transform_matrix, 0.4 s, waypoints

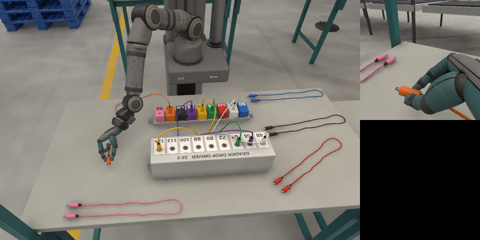R 586 -331 51, 72 6 -70, 14 -99 6, 2, tips 15 29 105, 13 50 106, 6 38 53. Base. Camera 1088 -101 748, -69 4 -72, 7 100 -1
matrix: 0.685 0.139 0.715 0.586 0.138 -0.989 0.060 -0.331 0.716 0.057 -0.696 0.051; gripper: 0.002; thumb: 0.015 0.029 0.105; index: 0.013 0.050 0.106; middle: 0.006 0.038 0.053
base: 0.000 0.000 0.000

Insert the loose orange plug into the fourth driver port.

matrix: 0.713 0.376 0.592 0.586 0.324 -0.925 0.198 -0.321 0.622 0.050 -0.782 0.110; gripper: 0.000; thumb: 0.016 0.042 0.100; index: 0.015 0.038 0.101
